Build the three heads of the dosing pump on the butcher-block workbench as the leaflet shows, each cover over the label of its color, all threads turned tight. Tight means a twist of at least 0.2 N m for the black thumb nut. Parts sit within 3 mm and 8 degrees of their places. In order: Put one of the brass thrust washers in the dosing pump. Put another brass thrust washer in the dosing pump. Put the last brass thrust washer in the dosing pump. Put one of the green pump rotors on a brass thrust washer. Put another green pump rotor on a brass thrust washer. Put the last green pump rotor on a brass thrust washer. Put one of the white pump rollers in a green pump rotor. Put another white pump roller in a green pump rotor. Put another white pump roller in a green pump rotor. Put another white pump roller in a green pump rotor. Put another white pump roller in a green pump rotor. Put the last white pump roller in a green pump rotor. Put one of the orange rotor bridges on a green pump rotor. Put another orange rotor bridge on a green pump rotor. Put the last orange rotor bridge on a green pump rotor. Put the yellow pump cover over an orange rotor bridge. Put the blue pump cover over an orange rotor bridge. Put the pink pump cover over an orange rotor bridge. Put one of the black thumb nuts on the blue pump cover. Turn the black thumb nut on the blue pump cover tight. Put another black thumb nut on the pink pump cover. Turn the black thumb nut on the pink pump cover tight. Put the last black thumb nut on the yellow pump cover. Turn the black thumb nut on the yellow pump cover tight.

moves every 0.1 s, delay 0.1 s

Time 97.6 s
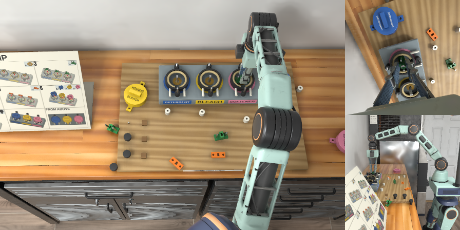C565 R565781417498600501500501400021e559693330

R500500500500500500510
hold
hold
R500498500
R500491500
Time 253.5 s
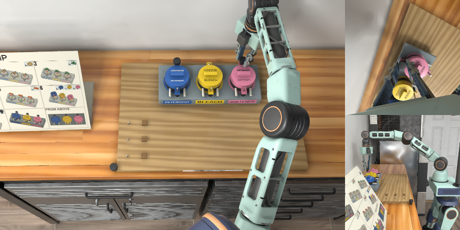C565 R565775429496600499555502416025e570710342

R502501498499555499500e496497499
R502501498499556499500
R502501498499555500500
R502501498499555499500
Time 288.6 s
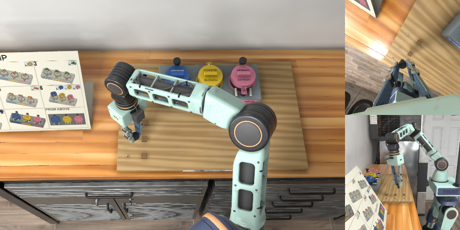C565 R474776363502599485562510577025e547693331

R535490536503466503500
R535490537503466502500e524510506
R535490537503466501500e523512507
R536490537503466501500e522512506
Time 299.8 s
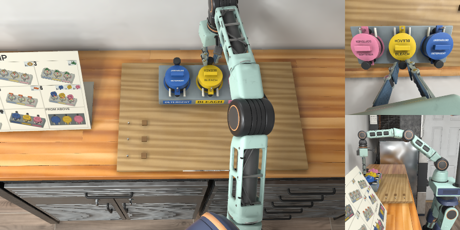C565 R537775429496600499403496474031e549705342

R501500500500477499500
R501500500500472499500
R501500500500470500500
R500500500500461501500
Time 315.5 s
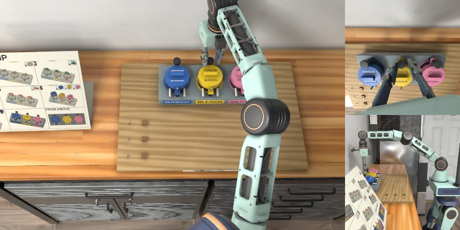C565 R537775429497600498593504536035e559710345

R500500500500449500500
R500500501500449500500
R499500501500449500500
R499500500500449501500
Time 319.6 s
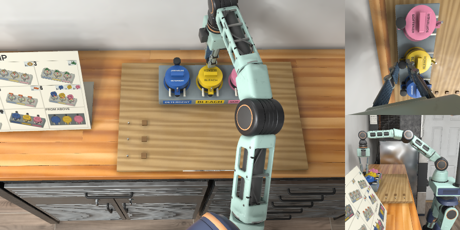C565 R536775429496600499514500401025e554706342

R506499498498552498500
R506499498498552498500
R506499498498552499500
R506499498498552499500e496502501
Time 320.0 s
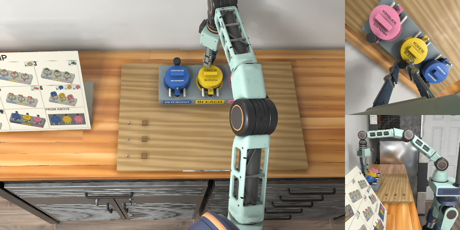C565 R536775429497600499440497420025e550705342

R506498497498549499500
R506498497499531499500
R506498497499511499500
hold
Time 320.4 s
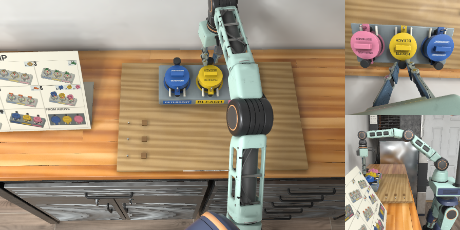C565 R536776430496600499404496472025e548704342

hold
R506498497499500499510
R506498497499497499500
R505498498499479499500
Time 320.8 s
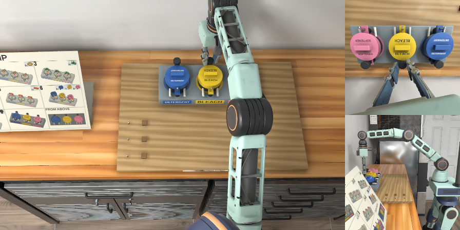C565 R536776429496600499404496473026e548704342

R501499500500460500500
R500500500500451500500
R500500499500450500500
R500500500500450500500
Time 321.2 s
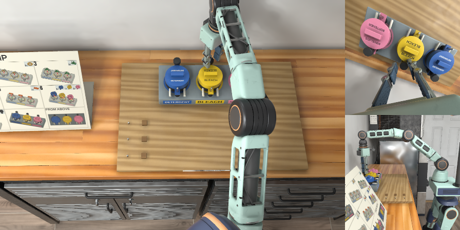C565 R538775429497600498429497430035e549705342

R499501500500450501500e509504502
R500501500500450501500
R500500500500450500500
R499500500500449500500
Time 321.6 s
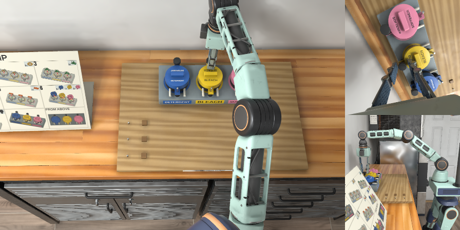C565 R538775429497600498496498400035e553706343

R499500501500449501500
R500500501500451501500
R500500500500451501500e509503501
R499500499500450500500
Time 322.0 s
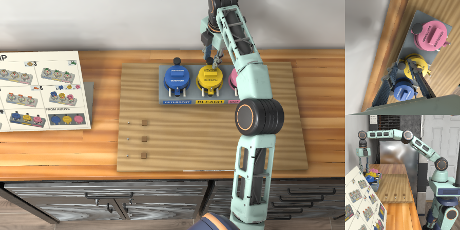C565 R537775429497600498567501426035e555707343

R500500500500450500500
R500500500500450501500
R500500500500450501500
R500500500500451500500e507506501
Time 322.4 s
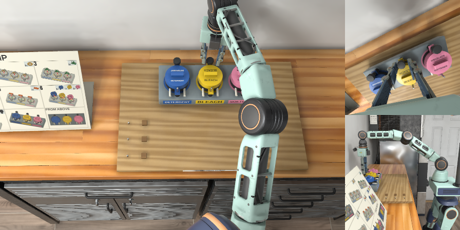C565 R537775429497600498600503493035e557709344

R499500500501450500500
R500500500500450501500
R500500500500453500500
R500501501500471500500
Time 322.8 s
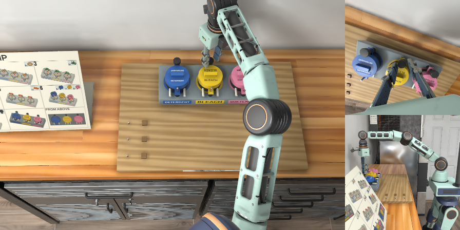C565 R537775429497600498577504563035e560711345

hold
hold
hold
R499500500500500500500
R500500500500500500481
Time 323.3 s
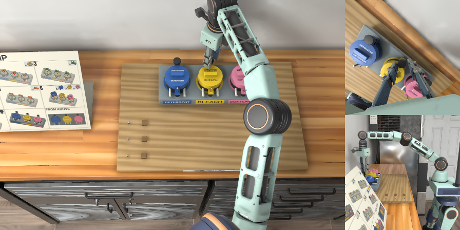C565 R538775429497600498559504581035e561711345

hold
hold
hold
R500499501500504500500
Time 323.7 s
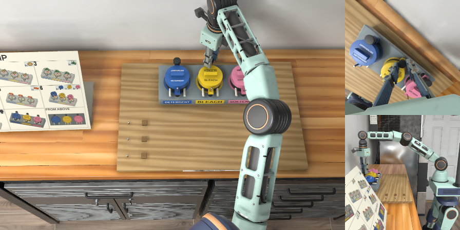C565 R537775429497600498559504581026e561711345

R501499501500523500500
R501499501500543500500
R501499501500552499500e497497497
R502499501500554499500
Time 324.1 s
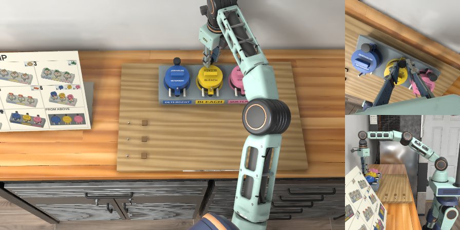C565 R537775429497600498582504558025e559710345

R502499501500554499500
R503499502500554499500
R504499502500555499500
R505499501500555498500
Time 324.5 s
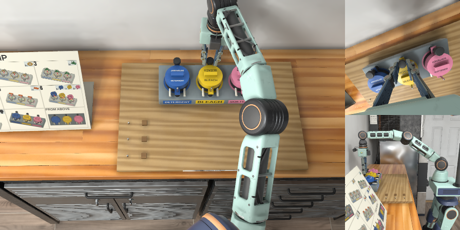C565 R536775428496600498598504481025e557709344

R505499501500555498500e495496498
R506499501500555498500e495497499
R507499500499555498500e493498499
R507499500499555498500e492498500
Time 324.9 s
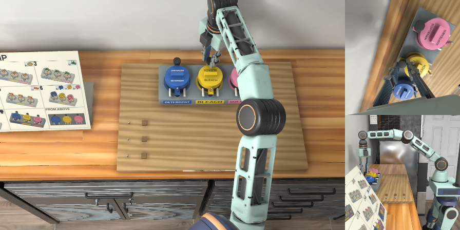C565 R536775429495600499553502415025e555707343

R508499499498554497500e492498500
R508499499498551497500e492499501
R508499498498533498500e495501501
hold
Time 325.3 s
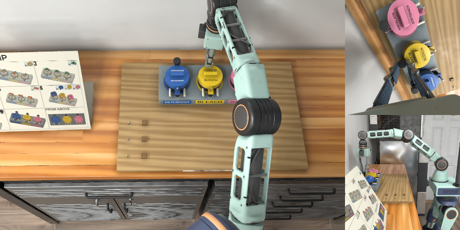C565 R535775430496600500478499403025e552705342

hold
hold
R508499497498515498500
R508499497498528498500
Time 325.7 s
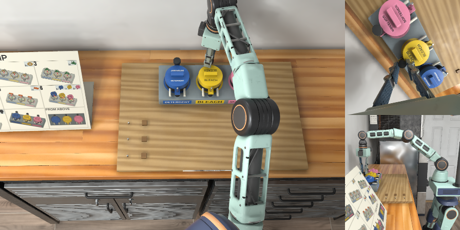C565 R535775430496600500468498405025e552705342

R508499497498532498500
R508499496498531498500
R508499496498520499500
hold
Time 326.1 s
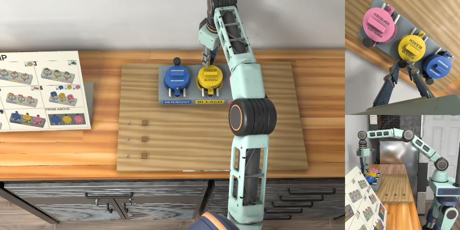C565 R535776430496600500431497427025e550705342

R508498496498502499500
hold
hold
R508498496498514499500
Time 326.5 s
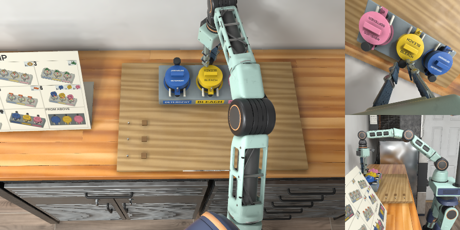C565 R536776430496600500427497431025e549705342

R508498495498527498500
R508498495498532498500
R507498495498530499500
R507498495498519499500
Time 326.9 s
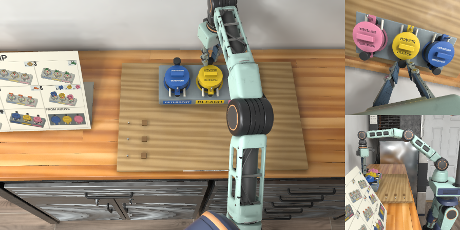C565 R536776430496600500410497458025e548704342

hold
hold
R507498495498501499510
hold
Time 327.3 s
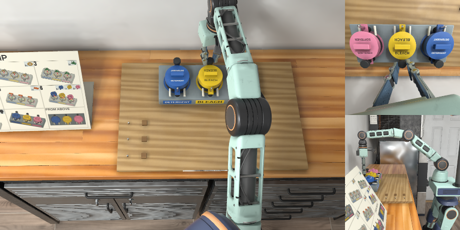C565 R536776430496600500404497473025e547704342

hold
R501500500499499500500
R499500501500493499500
R497499502501485499500
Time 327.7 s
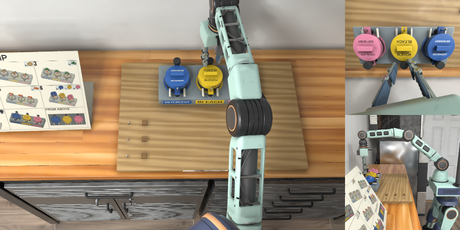C565 R537775429497600498404497473036e547705342

R496499502501474499500
R498500501500464500500e507502500
R500501500500460500500
R500500500500460500500
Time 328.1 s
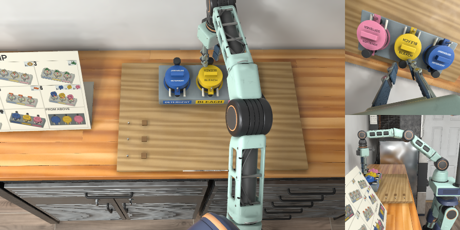C565 R536775430498600499421498439035e548705342

R499500500500459500500
R499500500500462500500
R500500500500477500500
R500500500500492500500
